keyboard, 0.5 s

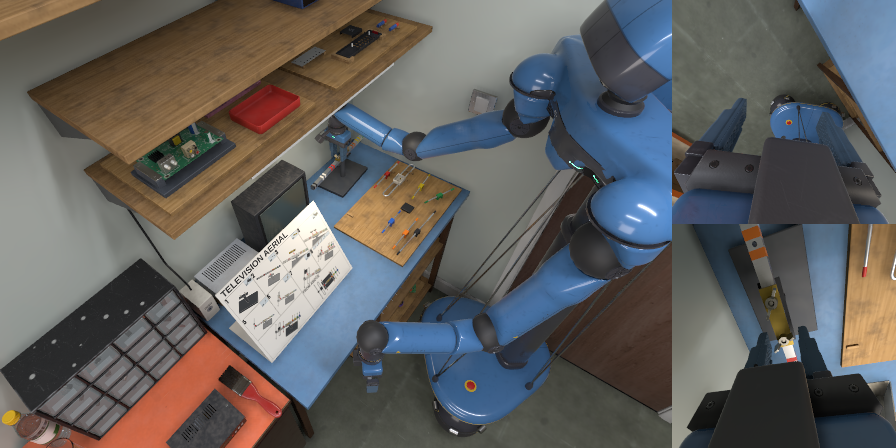R -35 1048 1210, 0 100 0, 79 0 -62, 37. L 46 1120 384, 0 100 0, -4 0 100, 94. Base. Camera 1196, -3 77 63, 100 4 0

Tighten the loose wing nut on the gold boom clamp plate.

R> f1 q56
